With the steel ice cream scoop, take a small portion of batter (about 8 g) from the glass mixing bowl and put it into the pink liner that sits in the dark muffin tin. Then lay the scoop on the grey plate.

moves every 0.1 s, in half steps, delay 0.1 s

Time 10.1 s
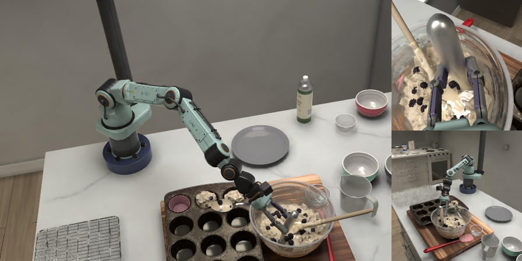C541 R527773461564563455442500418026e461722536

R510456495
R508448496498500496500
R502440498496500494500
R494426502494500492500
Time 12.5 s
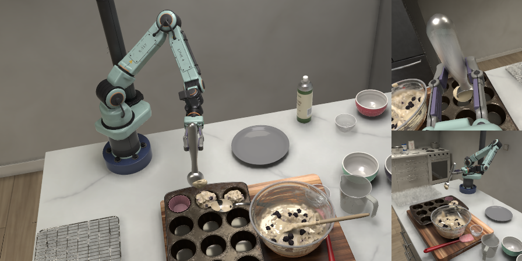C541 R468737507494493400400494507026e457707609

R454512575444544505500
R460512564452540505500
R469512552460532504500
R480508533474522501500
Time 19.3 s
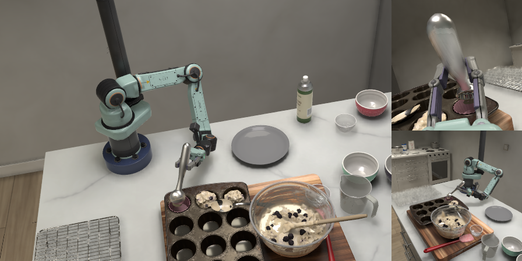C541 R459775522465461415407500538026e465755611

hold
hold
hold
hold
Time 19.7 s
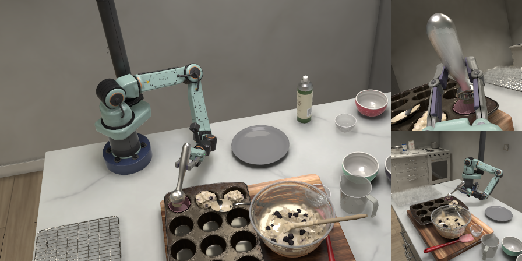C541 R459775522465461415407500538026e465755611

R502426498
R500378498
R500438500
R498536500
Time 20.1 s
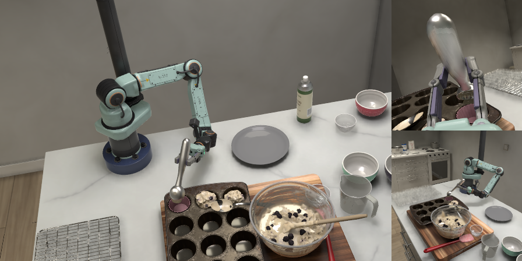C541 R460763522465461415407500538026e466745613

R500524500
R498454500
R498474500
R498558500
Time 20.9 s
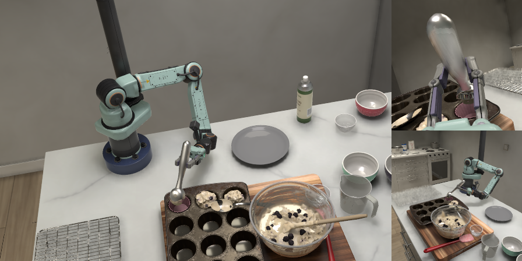C541 R459774522465460415407500538026e466755611

hold
hold
R502386502
R502278502
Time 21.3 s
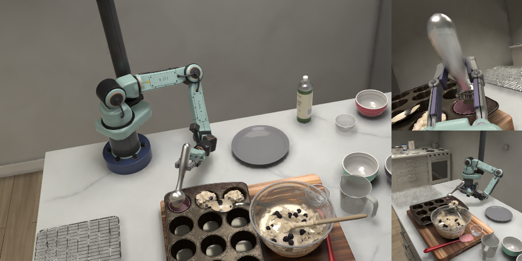C541 R459774522465461415407500538026e466753611

R496336502
R492524500
R494664500
R498572500
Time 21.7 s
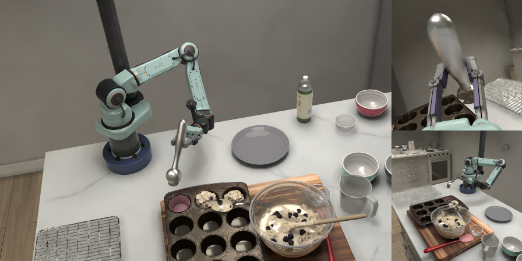C541 R460758522465461415407500537026e465746613

R498392500e485420521
R496356500
R496504500
R496658500
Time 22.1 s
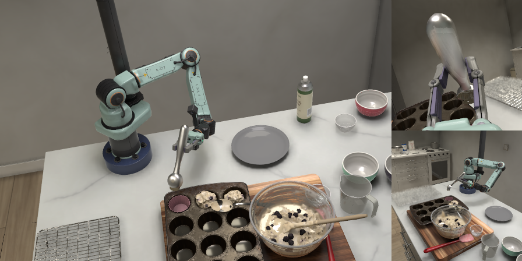C541 R459751522465461415407500538026e464738615

R498586500
R498404498
R496358498
R498506500
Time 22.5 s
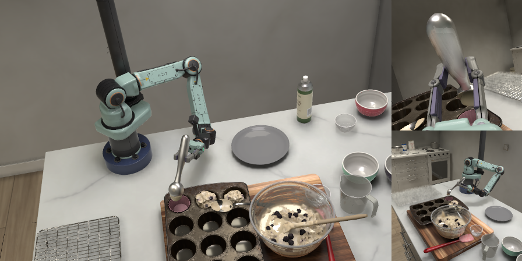C541 R460757522466461415407500537026e464738615

R496656500
R496672500
R492602498
hold
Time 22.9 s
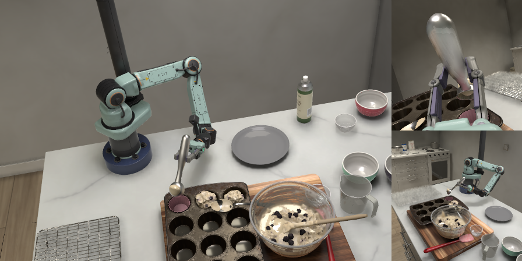C541 R459772522466460415407500538025e465755611

hold
R500502500
hold
hold
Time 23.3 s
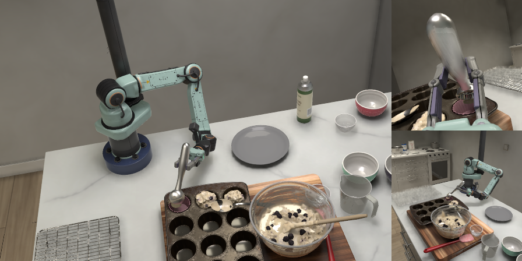C541 R459775522465461415407500538025e465755611

hold
hold
hold
hold
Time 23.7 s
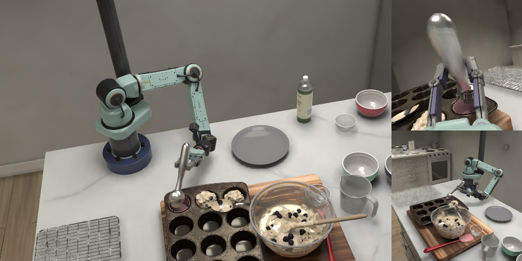C541 R459775522465461415407500538025e465755611

hold
hold
hold
hold
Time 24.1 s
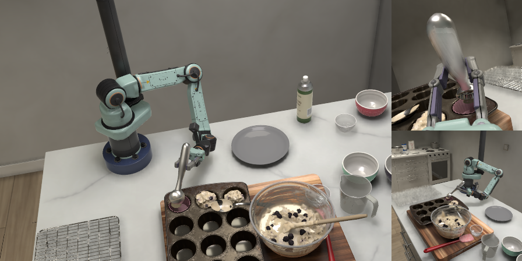C541 R459775522465461415407500538025e465755611

hold
R509366514473500512500
R513280525455500519500
R507398514477500509500e495474516
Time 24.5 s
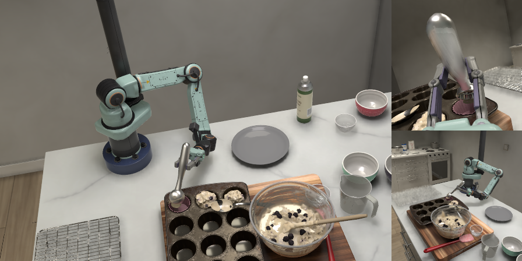C541 R460766522467455417407500537026e464752614

R494584496512500495500
R496550498506500498500
R501410512482502507500
R500448506492500502500
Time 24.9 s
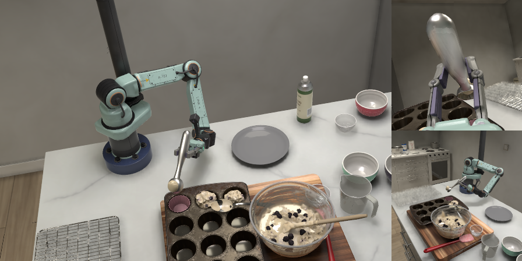C541 R460763523468451419407500537026e464752614

R493592490518502493500
R498550496508500498500
R503408512482502507500
R500448506492500502500
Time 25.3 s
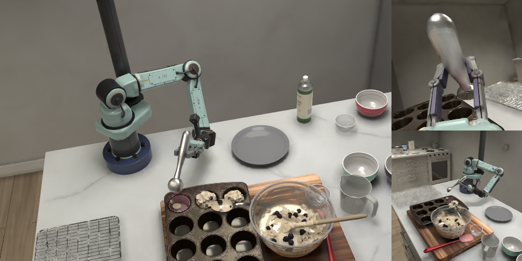C541 R460763523467451419407500538025e464752614

R493590490518500493500
R498550496508500498500
R503406512482502507500
R500436506492500502500
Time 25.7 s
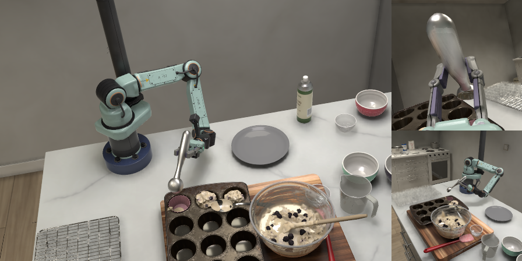C541 R460763523468451419407500537025e464752614

R491594488523500491500
R489674481535500486500
R489632487527502488500
hold
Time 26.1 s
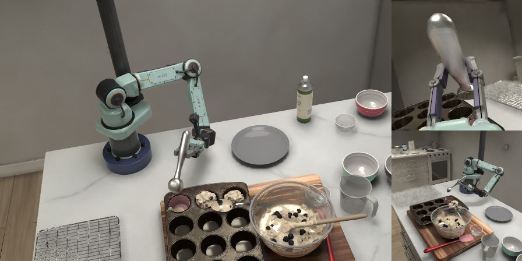C541 R459771522466457416407500537025e465755611

hold
hold
hold
hold
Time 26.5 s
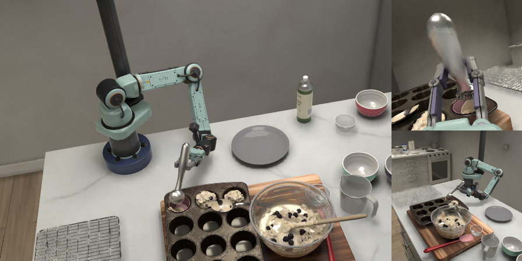C541 R459775522465461415408500538025e466754611

hold
hold
hold
R508476506508500496500
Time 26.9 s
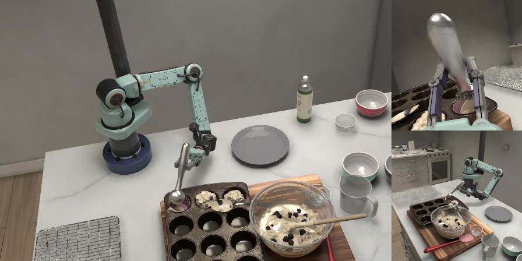C541 R459775522465461415408500538025e466754611

R517450511518500491500
R527416518529502484500
R533394522537502478500
R538390526545504475500
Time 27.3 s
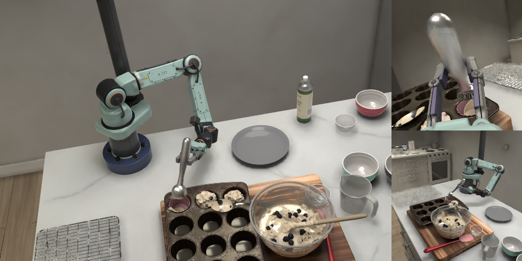C541 R462766524463472412408501539025e465736614

R542396528548502471500
R546420529554502469500
R550448531560502466500
R554480535564504464500
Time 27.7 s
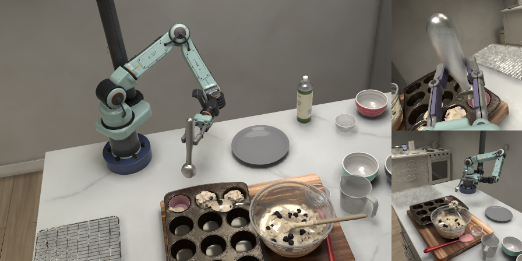C541 R469751529459504409409505541025e456709613

R558502537568504462500
R558520539570504462500
R560530539570504460500
R561540543570504460500
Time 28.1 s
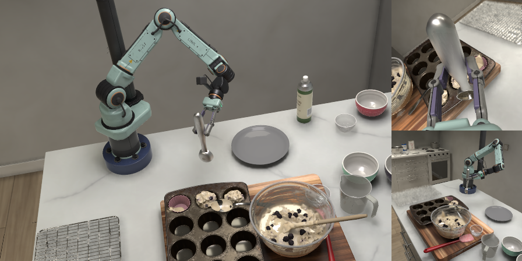C541 R478751534462545419411507545025e450694603

R563546542570504460500
R563552544570504462500
R561556547570504462500
R563562550570504462500
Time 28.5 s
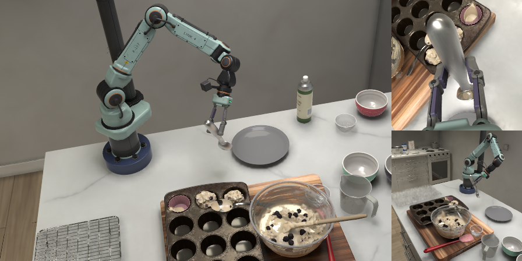C541 R487759541474579445414507550025e447686589

R565568556570504460500
R570576562570504460500
R572582568572506460500
R572588572570506460500
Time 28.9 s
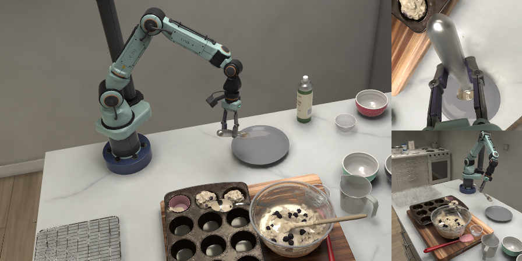C541 R498770550492597479416505554026e448684574

R570592574568506462500
R562600571558504467500
R554606563547502473500
R539606550531502482500
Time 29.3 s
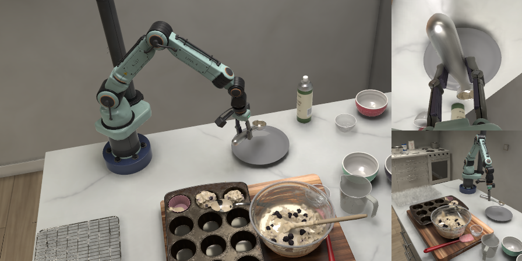C541 R509785561512598514418501557026e455692563

R526598535519502489500
R513582521
R507566512
R502546506502500498500
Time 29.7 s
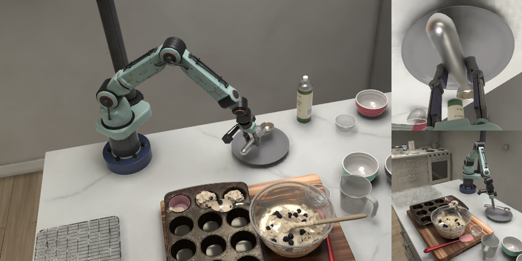C541 R513800567518595525418500558026e461701560

R500532502
R500518500
hold
hold
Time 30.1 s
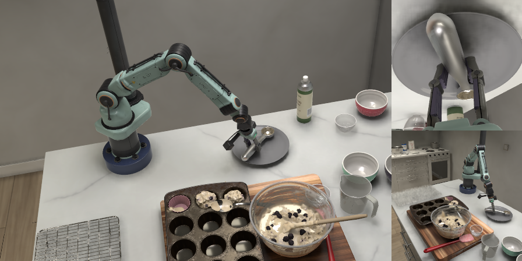C541 R514805568519595526418500558026e463704560

hold
R500500500500500500529
hold
hold
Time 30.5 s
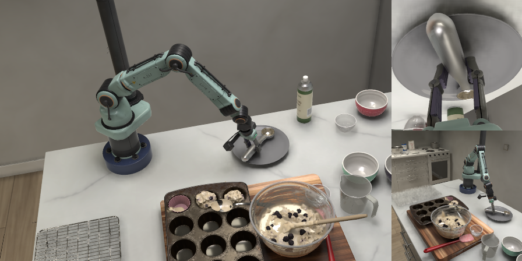C541 R514805567519595525418501558028e463704560

hold
hold
hold
hold
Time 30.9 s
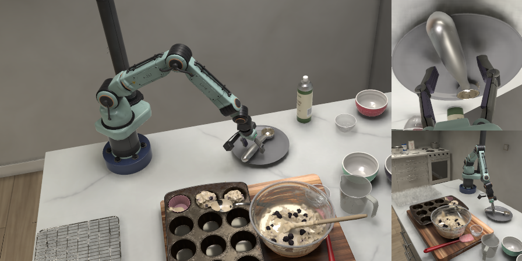C541 R514805568519595526418501558055e463704560

hold
R498498500
R498484500
R498468498
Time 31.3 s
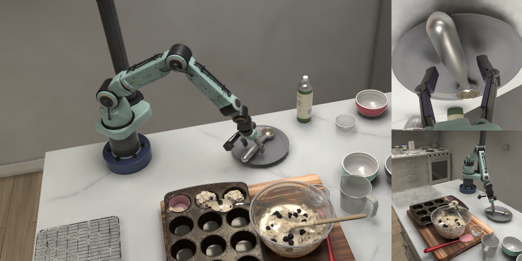C541 R513805568519595526418501558055e463703560

R498444496
R498426496
R496408494
R494396492
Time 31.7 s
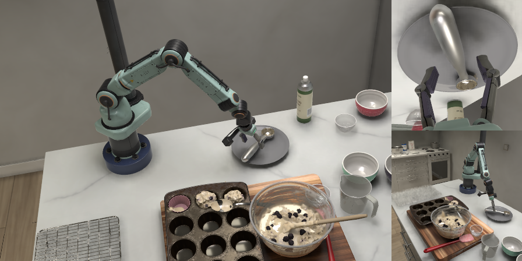C541 R513796567519595525418501558055e458697560

R493386490
R491382488
R491390488
R493408488
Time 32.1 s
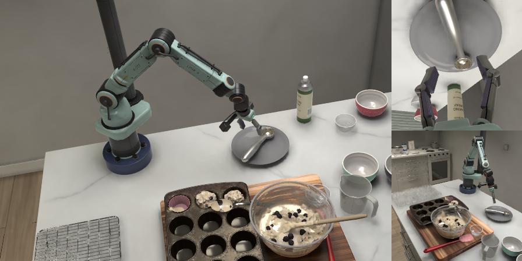C541 R512778565519595525418501558055e449687561

R496440494
hold
hold
hold
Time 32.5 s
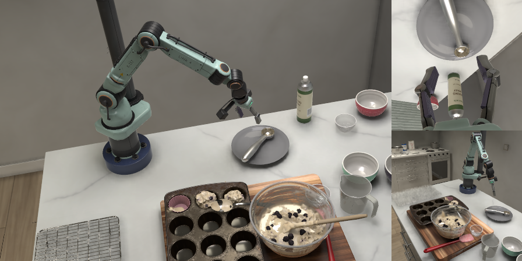C541 R511768564519595525418501558055e446685562

hold
hold
hold
hold
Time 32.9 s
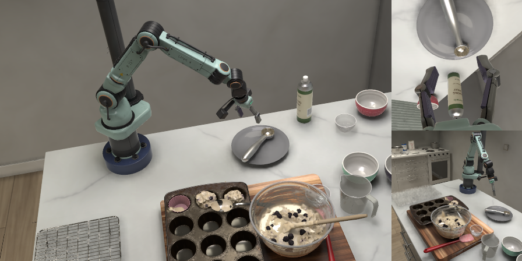C541 R511768564519595526418501558055e446685561

hold
hold
hold
hold
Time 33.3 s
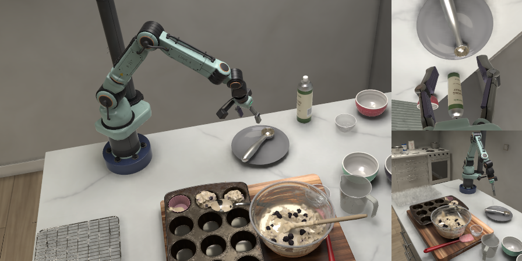C541 R511768564519595526418501558055e446685561

hold
hold
hold
hold
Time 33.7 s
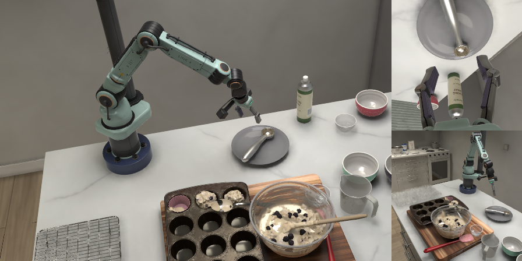C541 R511768564519595526418501558055e446685561

hold
hold
hold
hold
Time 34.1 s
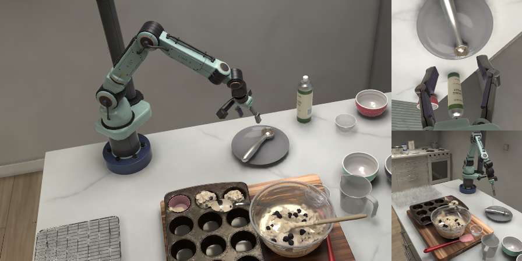C541 R511768564519595526418501558055e446685561

done
